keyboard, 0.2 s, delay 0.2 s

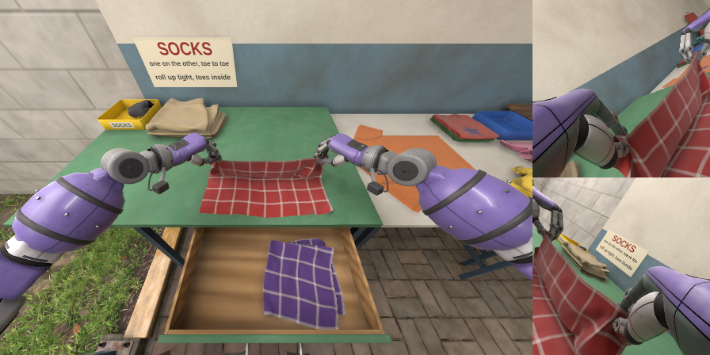R 164 365 400, -35 84 40, -53 -54 65, 0, tips 17 48 122, 22 56 126, 4 53 124, -13 49 122. L -155 365 403, 36 84 40, -54 54 -65, 0, tips 15 -46 122, 22 -54 126, 3 -49 124, -12 -47 122. Base. Head 0 48. Camera 1283, 0 74 67, 100 0 0

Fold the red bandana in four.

R> f11 s13 q1 l1 L> a1 f11 s13
